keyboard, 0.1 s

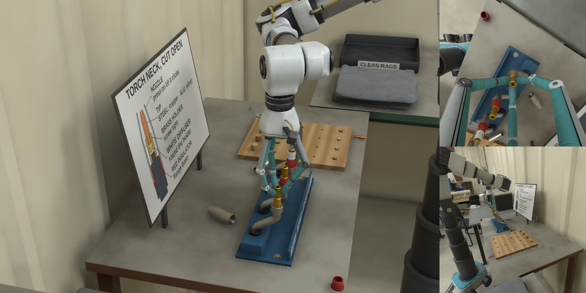R 110 702 1082, 0 100 0, -96 0 28, 9, tips 0 -12 197, 9 8 199, -9 5 198. Base. Camera 869, -1 48 88, 100 2 0

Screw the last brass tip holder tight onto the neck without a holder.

> x9 thumb 0 -4 1 index 4 4 2 middle -5 2 2
